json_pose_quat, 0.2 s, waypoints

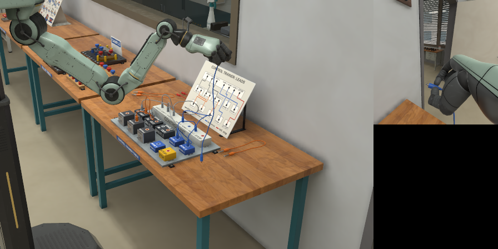R 705 -444 497, 64 -11 -76, 20 -93 30, 0, tips 24 42 129, 25 67 131, 8 54 76, -13 51 67. Base. Camera -356 -1841 1078, 48 76 -44, 85 -53 1
{"arm": {"position": [0.705, -0.444, 0.497], "rotation": [0.111, 0.927, 0.148, 0.325], "gripper": 0.000, "thumb": [0.024, 0.042, 0.129], "index": [0.025, 0.067, 0.131], "middle": [0.008, 0.054, 0.076], "ring": [-0.013, 0.051, 0.067]}, "base": [0.000, 0.000, 0.000]}

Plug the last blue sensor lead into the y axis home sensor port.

{"arm": {"position": [0.709, -0.443, 0.495], "rotation": [0.110, 0.928, 0.149, 0.323], "gripper": 0.001, "thumb": [0.024, 0.047, 0.126], "index": [0.026, 0.061, 0.127], "middle": [0.008, 0.054, 0.077]}}
